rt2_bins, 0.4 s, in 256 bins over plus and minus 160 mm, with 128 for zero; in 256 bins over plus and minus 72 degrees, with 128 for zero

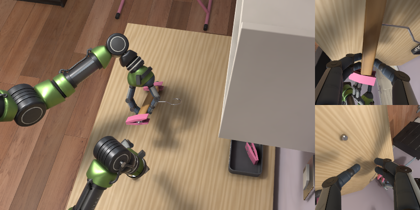R 539 -92 143, 40 52 -75, -17 85 50, 32, tips 0 -26 145, 12 24 146, -12 24 146. L 675 23 129, -33 -48 -81, 68 -72 15, 22, tips 0 20 145, 12 -19 146, -12 -19 146. Base. Camera 206 -619 1308, 36 44 -82, 76 -65 -1

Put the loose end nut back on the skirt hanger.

0 121 122 96 90 148 162 190 128 128 128 128 128 128 128 128 128 128 128 128 128 128 128 240 128 128 128 128 128 128 128 128 128 128 128 128
